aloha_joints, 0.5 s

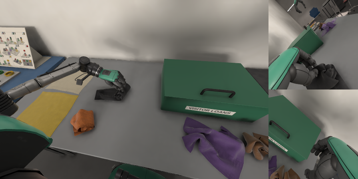R joints 80 99 -50 120 97 -71 12, 427 -374 283, 0 0 -100, 98 21 0, 47, tips 15 16 124, 21 78 125, 4 78 125, -13 78 122, -27 80 109. L joints 48 67 -51 88 135 -66 -92, 477 243 59, 10 -40 -91, -3 91 -41, 0, tips 17 -44 122, 22 -59 126, 4 -57 124, -13 -53 122, -27 -54 109. Torso joints 230. Base. Head 19 40. Camera 140 28 479, 63 25 -74, 32 -95 -5
[0.837, 1.169, -0.889, 1.540, 2.355, -1.151, -1.608, 0.00, 0.017, -0.044, 0.122, 0.022, -0.059, 0.126, 0.004, -0.057, 0.124, -0.013, -0.053, 0.122, -0.027, -0.054, 0.109, 1.390, 1.732, -0.865, 2.101, 1.687, -1.245, 0.210, 0.49, 0.015, 0.016, 0.124, 0.021, 0.078, 0.125, 0.004, 0.078, 0.125, -0.013, 0.078, 0.122, -0.027, 0.080, 0.109, 0.230, 0.000, 0.000, 0.000, 0.331, 0.700]

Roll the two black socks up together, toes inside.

[0.645, 1.174, -0.791, 1.427, 2.654, -1.163, -1.804, 0.00, 0.017, -0.056, 0.117, 0.021, -0.047, 0.122, 0.004, -0.053, 0.123, -0.013, -0.053, 0.122, -0.027, -0.054, 0.109, 1.390, 1.732, -0.865, 2.101, 1.686, -1.246, 0.211, 0.49, 0.015, 0.016, 0.124, 0.021, 0.078, 0.125, 0.004, 0.078, 0.125, -0.013, 0.078, 0.122, -0.027, 0.080, 0.109, 0.230, 0.000, 0.000, 0.000, 0.330, 0.700]
